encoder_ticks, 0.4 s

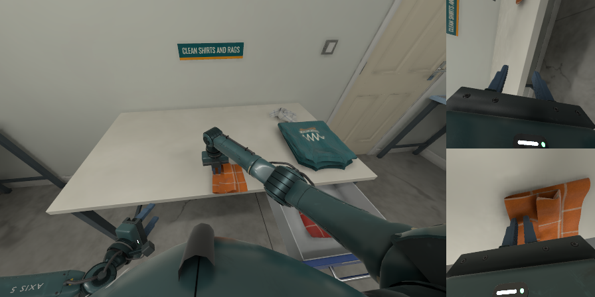R joints 54 -4 -50 46 34 -91 36, 554 -33 822, 0 -4 -100, 0 -100 4, 13. L joints 45 65 -114 121 -57 -59 37, 372 213 846, 89 -28 -36, -38 -1 -93, 51. Torso joints 447. Base. Head -7 43. Camera 112 -10 1381, 73 -9 -68, -12 -99 0
2658,2004,1485,2570,2436,1018,2463,13,2564,2783,748,3428,1400,1381,2473,51,447,0,0,2048,1970,2537

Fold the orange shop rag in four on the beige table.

2657,2004,1485,2566,2436,1023,2461,23,2564,2783,748,3428,1400,1381,2473,51,447,0,0,2048,1968,2537
